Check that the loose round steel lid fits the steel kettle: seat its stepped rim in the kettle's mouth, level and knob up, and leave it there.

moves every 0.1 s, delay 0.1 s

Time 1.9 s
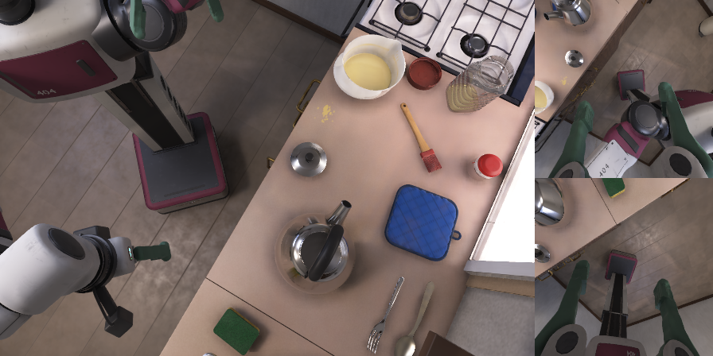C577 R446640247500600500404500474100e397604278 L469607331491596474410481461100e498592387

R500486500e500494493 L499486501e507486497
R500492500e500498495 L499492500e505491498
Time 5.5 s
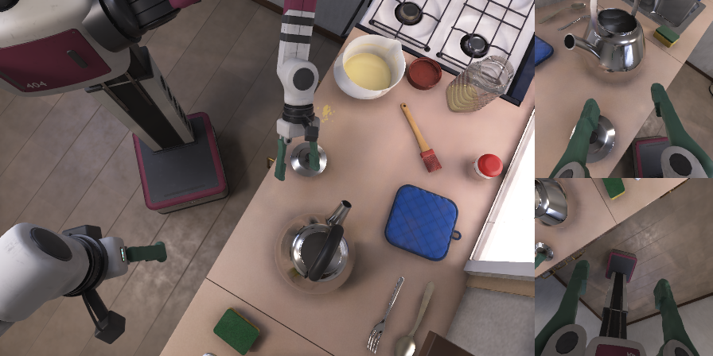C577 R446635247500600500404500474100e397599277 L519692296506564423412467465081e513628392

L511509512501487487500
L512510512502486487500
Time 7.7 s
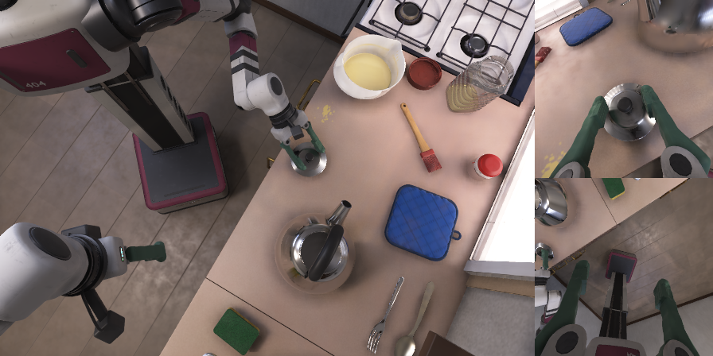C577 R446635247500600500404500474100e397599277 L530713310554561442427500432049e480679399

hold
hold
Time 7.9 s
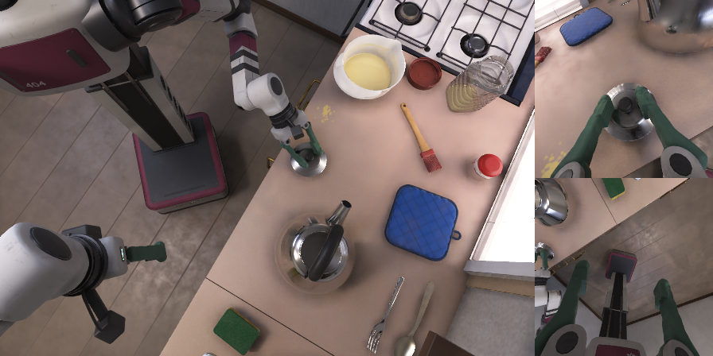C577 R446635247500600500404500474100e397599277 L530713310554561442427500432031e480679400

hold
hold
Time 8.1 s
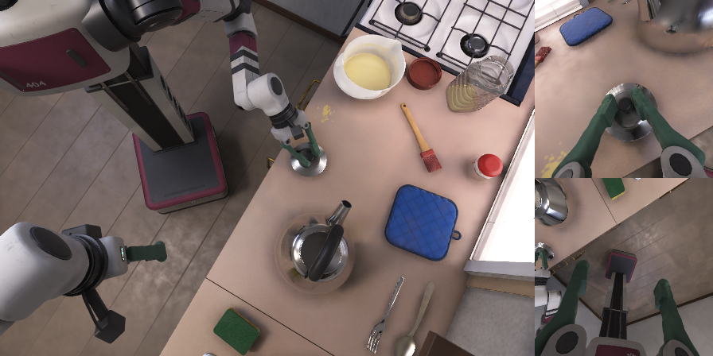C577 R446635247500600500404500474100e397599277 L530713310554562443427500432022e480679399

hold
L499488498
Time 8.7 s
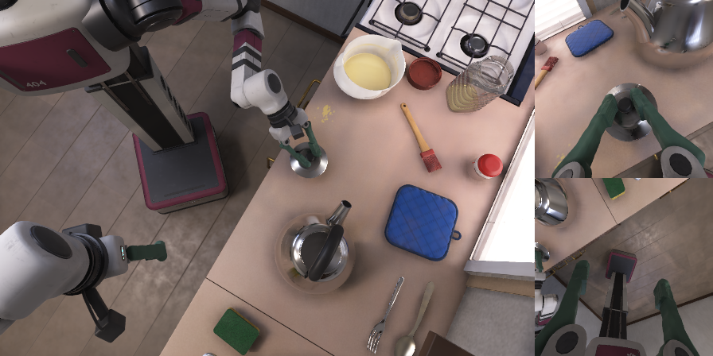C577 R446635247500600500404500474100e397599277 L529702306555561444429500430022e486677398

L490468463500493500500
L489471460500492500500
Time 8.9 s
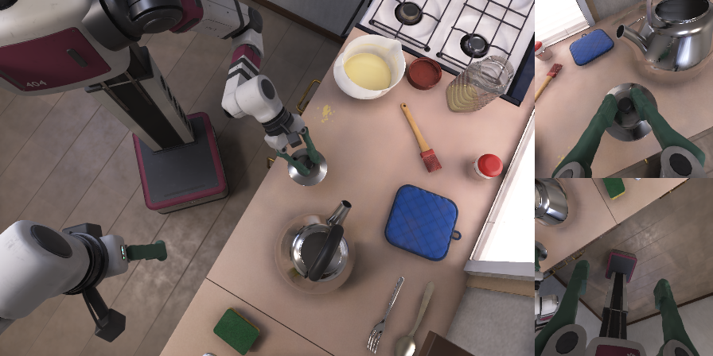C577 R446635247500600500404500474100e397599277 L527694299558561446432500426022e487682387

L488473459500492500500
L488475458501492500500
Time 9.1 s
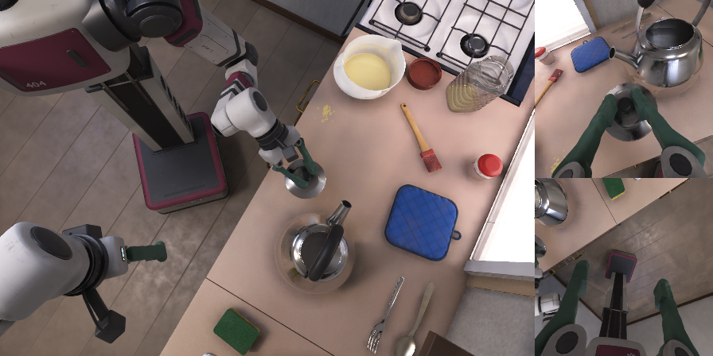C577 R446635247500600500404500474100e397599277 L524688290561561450437499422022e484690369

L489477457501492500500
L490481456500493500500
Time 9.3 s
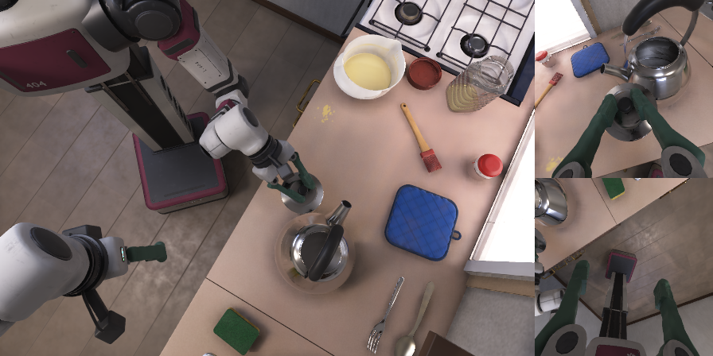C577 R446635247500600500404500474100e397599277 L522682280564562454442500419022e479694349

L492485458499495499500
L494489464499497499500
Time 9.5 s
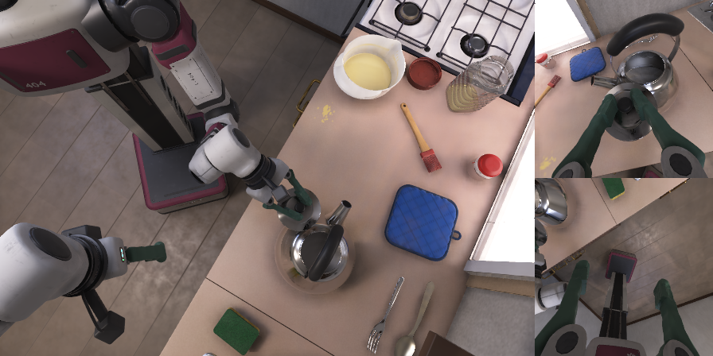C577 R446635247500600500404500474100e397599277 L520679270566562458446500416022e473692333

L495494471
L497497480
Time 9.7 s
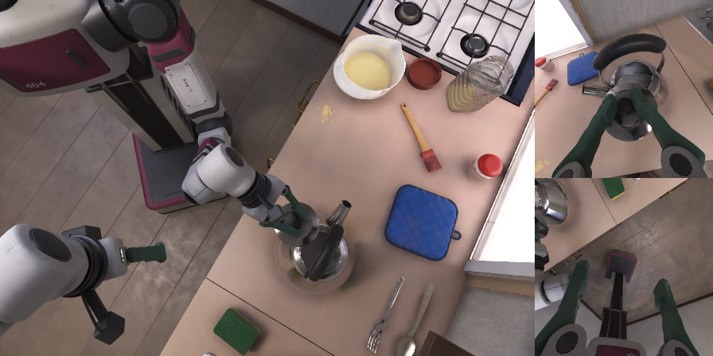C577 R446635247500600500404500474100e397599277 L519677263567562459448500415022e470689324

L498499488500500500500
L499500494
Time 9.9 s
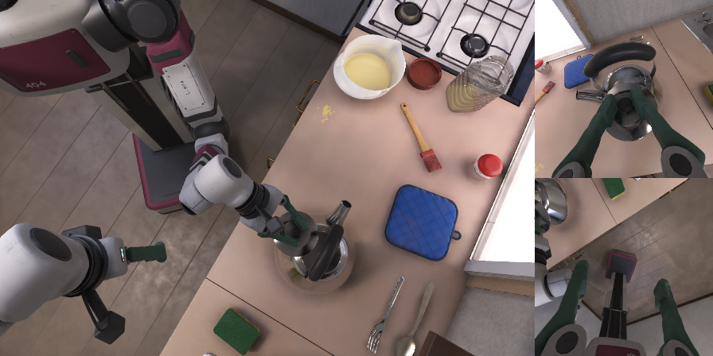C577 R446635247500600500404500474100e397599277 L518676259567562459448500415022e468688320

hold
hold
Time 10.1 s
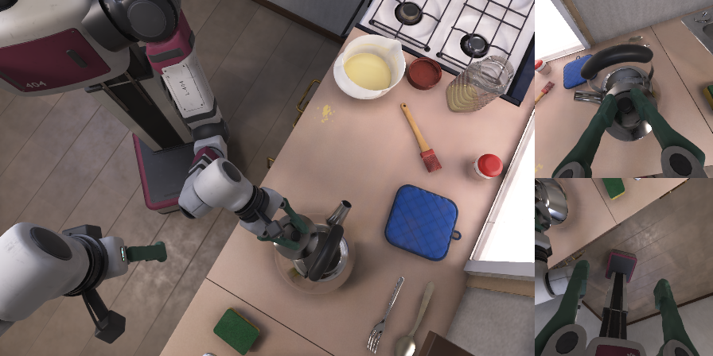C577 R446635247500600500404500474100e397599277 L518676258567562460448500414022e468687319

hold
L500499500
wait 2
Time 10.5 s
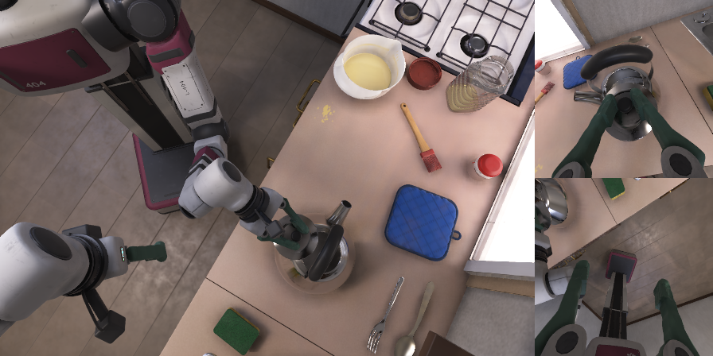C577 R446635247500600500404500474100e397599277 L518676258567562459448500414022e468687319

hold
L508503496499500498500
L516505493498500497500
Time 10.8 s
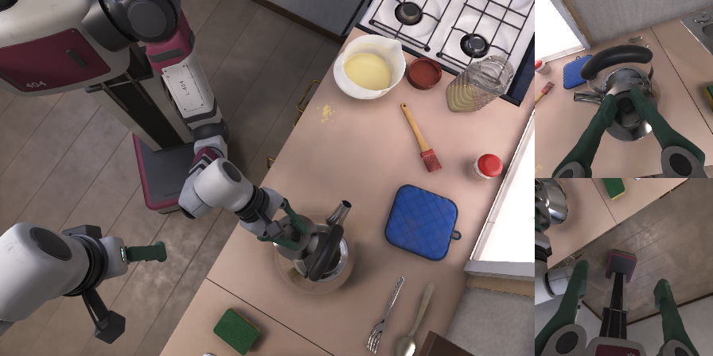C577 R446635247500600500404500474100e397599277 L518676258567562459448500414022e468687319

L519505491497500496500
L520505489496500495500
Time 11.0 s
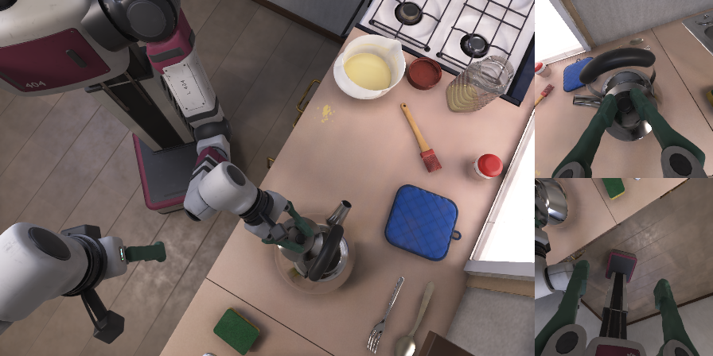C577 R446635247500600500404500474100e397599277 L521677256569560459448500414022e470687320

L520503489497500495500
L517501490498500496500
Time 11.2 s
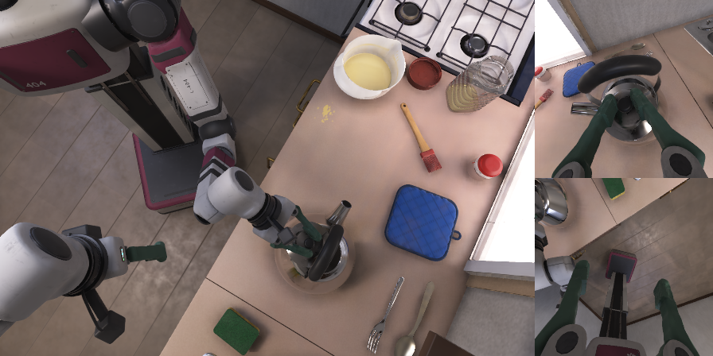C577 R446635247500600500404500474100e397599277 L526679253571556457449500414022e472687321

L513500493
L509500495
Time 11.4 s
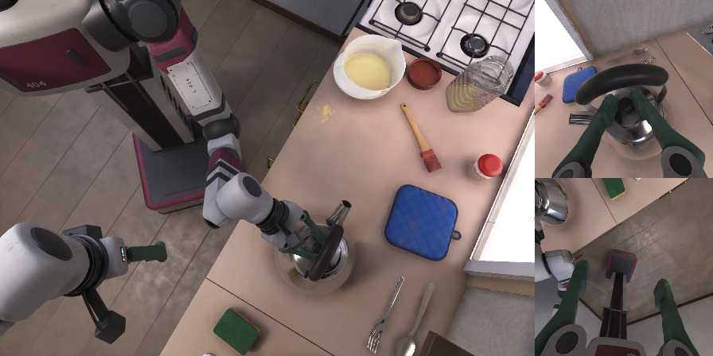C577 R446635247500600500404500474100e397599277 L530679251573553457449501414022e475686321

L505502497
L501505499
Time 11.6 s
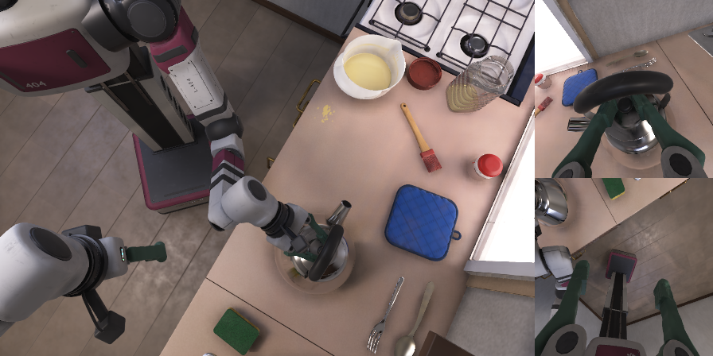C577 R446635247500600500404500474100e397599277 L532679250573553457449500414022e476685321

L498505501
L497503501
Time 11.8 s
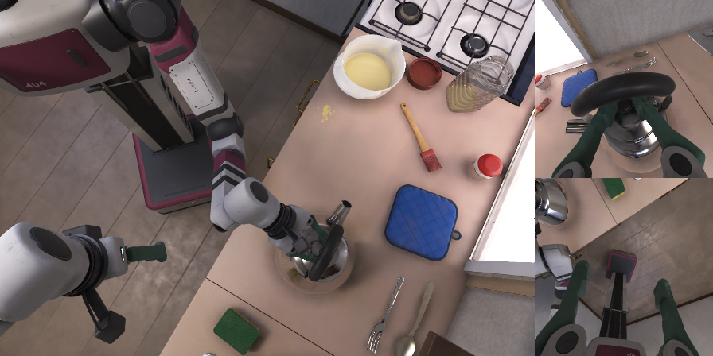C577 R446635247500600500404500474100e397599277 L533680250573553457449500414022e476685321

L498503501500500502500
L499504501502500504500
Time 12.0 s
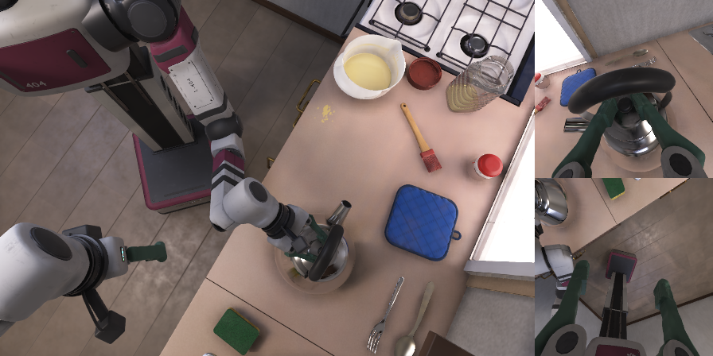C577 R446635247500600500404500474100e397599277 L532681250573553456449500414022e476686321

L500504500503500505500
L501503499503500505500
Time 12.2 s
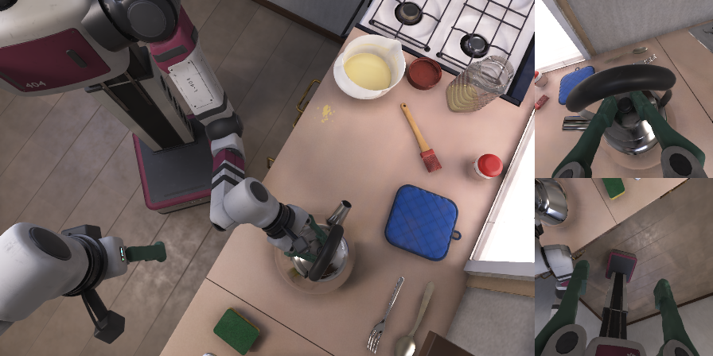C577 R446635247500600500404500474100e397599277 L532682250571555457449500414022e476685321

L502503499503500505500
L502502500503500504500
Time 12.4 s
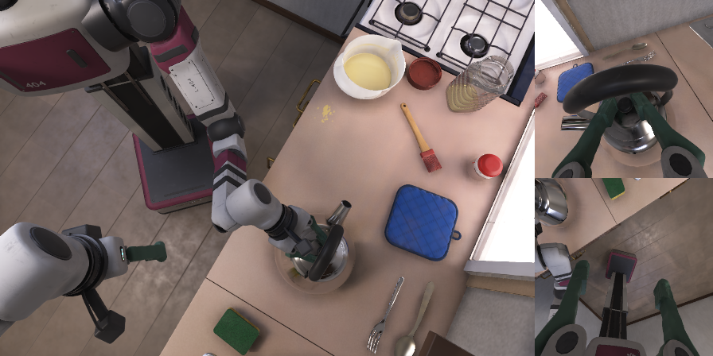C577 R446635247500600500404500474100e397599277 L532683250569559458449500414022e477684320

L500501500
hold
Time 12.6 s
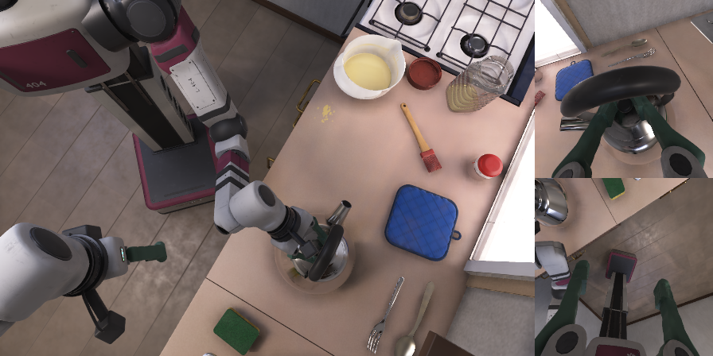C577 R446635247500600500404500474100e397599277 L533684249567562460448500414022e479683319

hold
hold
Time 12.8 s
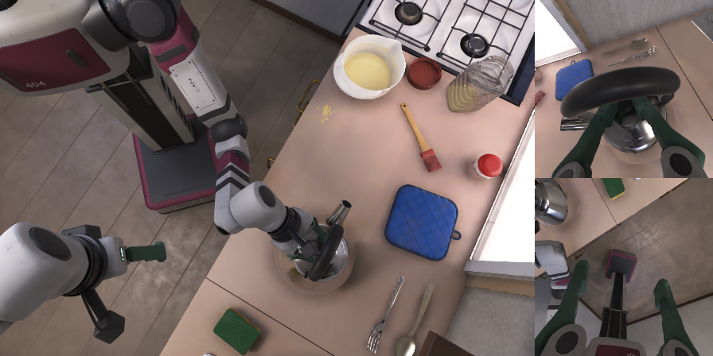C577 R446635247500600500404500474100e397599277 L533684249567562460449500414022e479683319

L500500500500500500514
hold
hold
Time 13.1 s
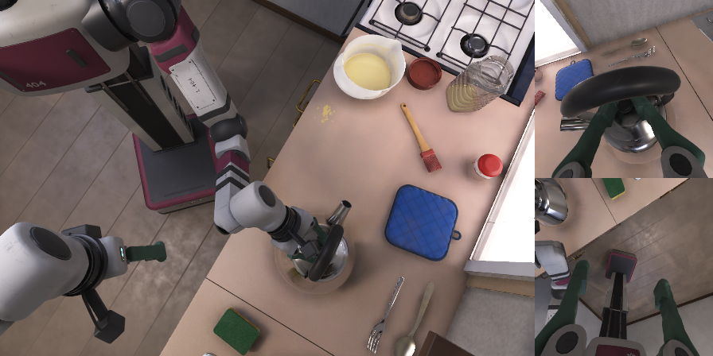C577 R446635247500600500404500474100e397599277 L533684249567562460449500414022e479683319

hold
L500500500
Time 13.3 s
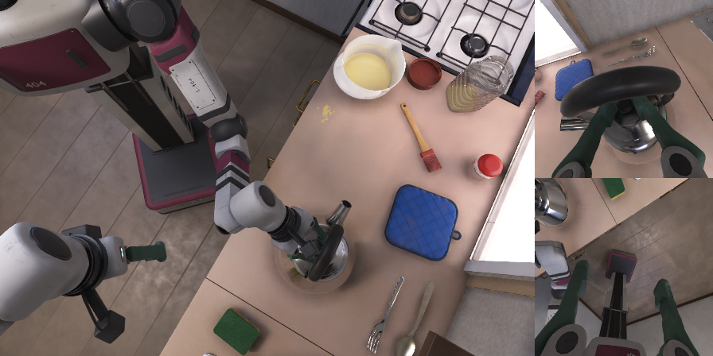C577 R446635247500600500404500474100e397599277 L533684249567562460449500414025e479683319

hold
L499499501
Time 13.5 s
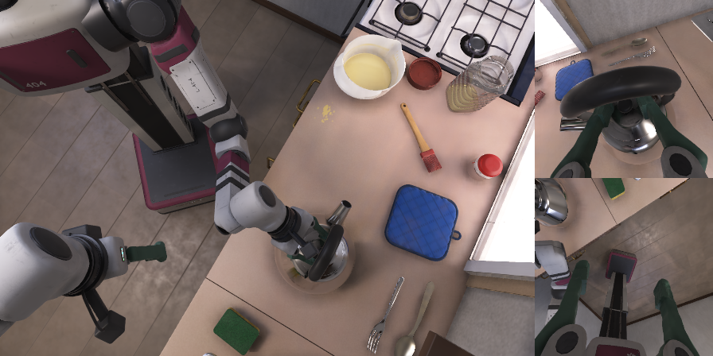C577 R446635247500600500404500474100e397599277 L533684249567562460449500414036e479683319

L491496506
L482492511500500500516
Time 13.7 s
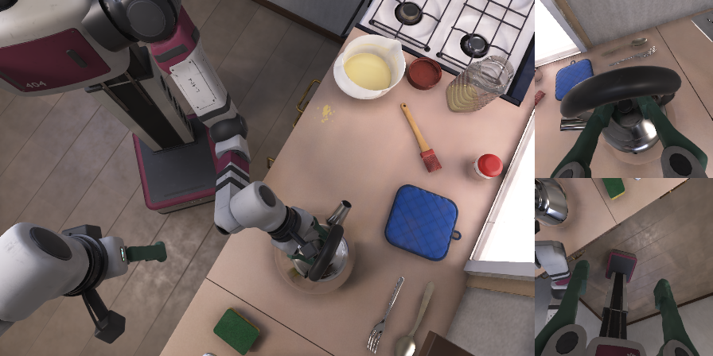C577 R446635247500600500404500474100e397599277 L533684250567562460449500414036e479683319

L473486516
L465481521500500500531
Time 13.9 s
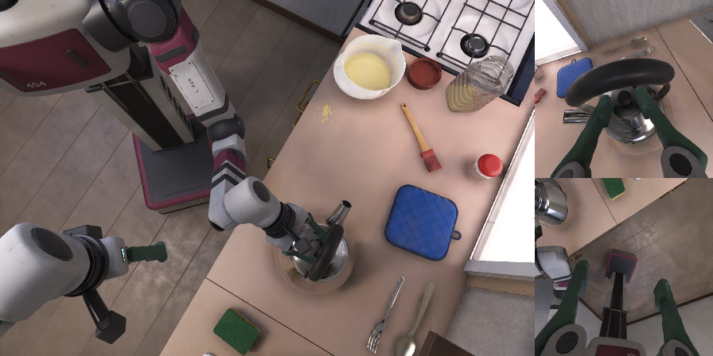C577 R446635247500600500404500474100e397599277 L529682252567562460448500414036e476684320

L462478523
L462477522501500500534
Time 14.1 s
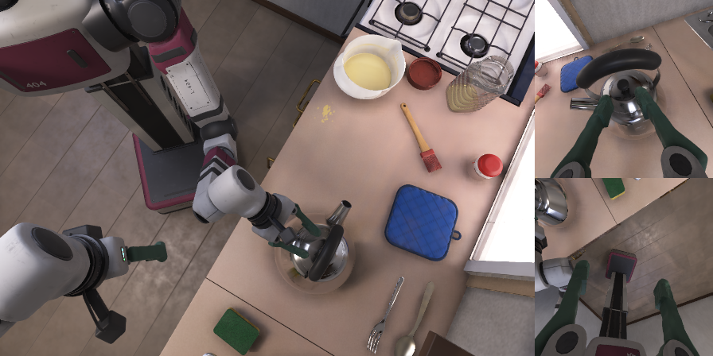C577 R446635247500600500404500474100e397599277 L521678257567562459448500415036e471687320

L468480519
L476485514
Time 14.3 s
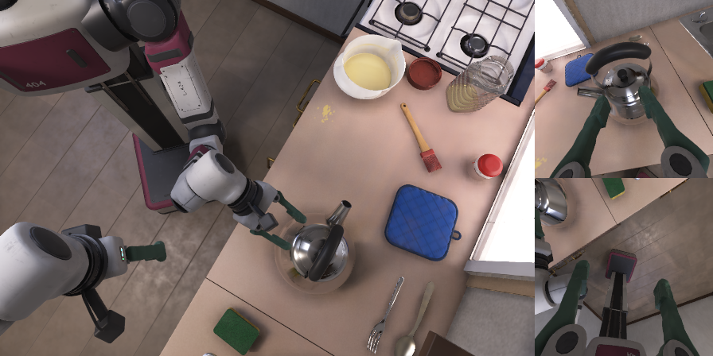C577 R446635247500600500404500474100e397599277 L513673262567562459448500415050e464687317

L487492508500499501500
hold
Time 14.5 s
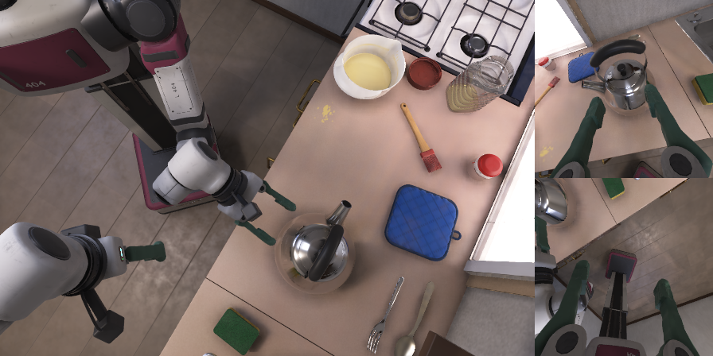C577 R446635247500600500404500474100e397599277 L507670265567562459448500415068e458687315

L500500500
hold
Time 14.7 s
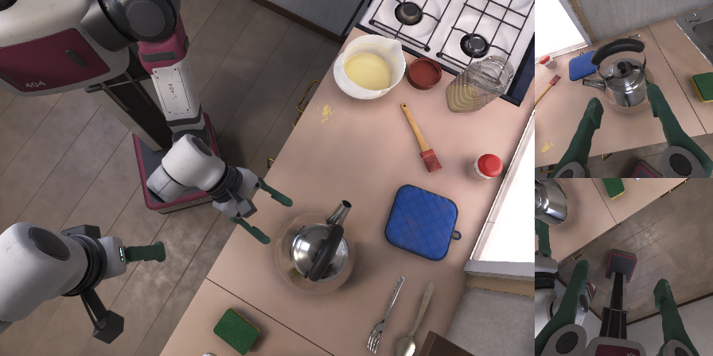C577 R446635247500600500404500474100e397599277 L506669266567562459448500414070e457687315

hold
hold
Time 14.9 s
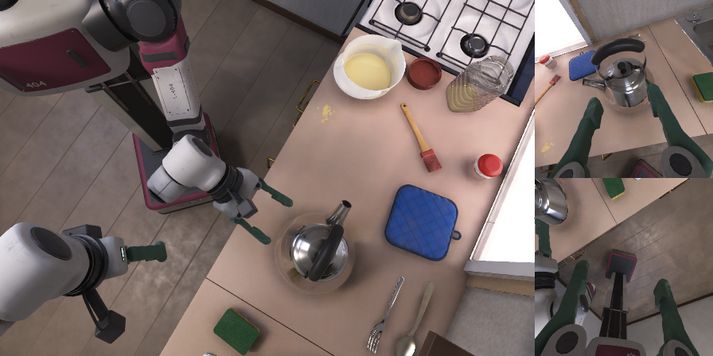C577 R446635247500600500404500474100e397599277 L506669266567563460448500414070e457687315

hold
hold
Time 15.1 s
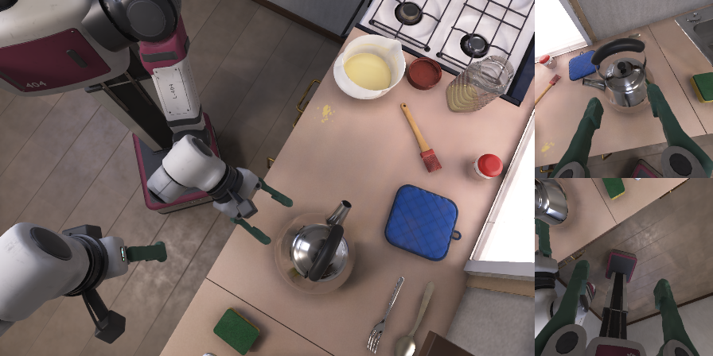C577 R446635247500600500404500474100e397599277 L506669266567563460449500414070e457687315

hold
hold
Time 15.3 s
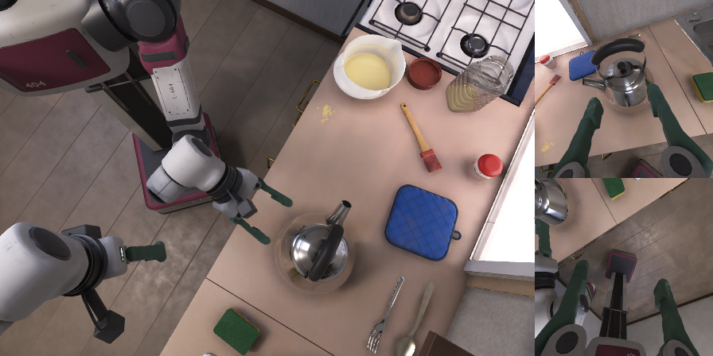C577 R446635247500600500404500474100e397599277 L506669266567563460449500414070e457687315

hold
hold
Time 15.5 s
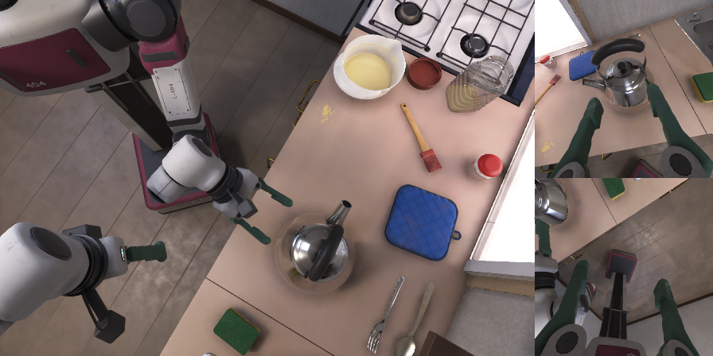C577 R446635247500600500404500474100e397599277 L506669266567563460449500414070e457687315

hold
hold
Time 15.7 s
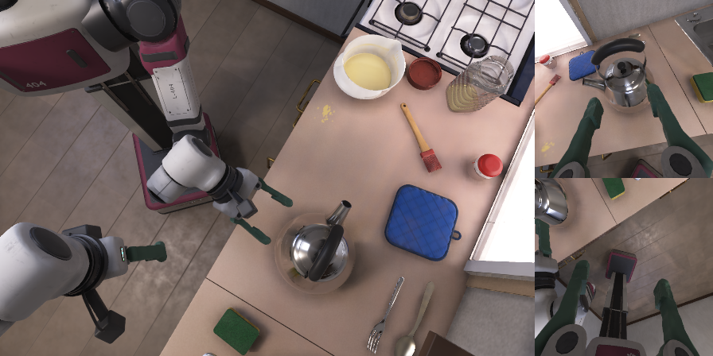C577 R446635247500600500404500474100e397599277 L506669266567563460449500414070e457687315

hold
hold
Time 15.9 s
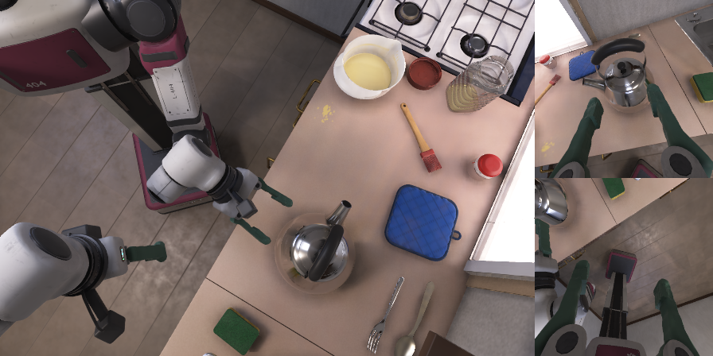C577 R446635247500600500404500474100e397599277 L506669266567563460449500414070e457687315

done
